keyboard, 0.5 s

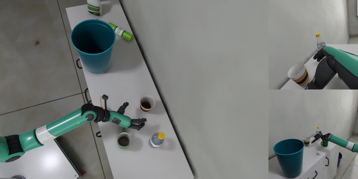R 100 1049 336, 59 61 53, 69 -5 -72, 116, tips 21 -10 153, 30 126 154, 6 127 154. Camera 1161, 8 91 41, 100 -9 0

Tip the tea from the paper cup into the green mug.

> d3 f5 w4 i3 e2
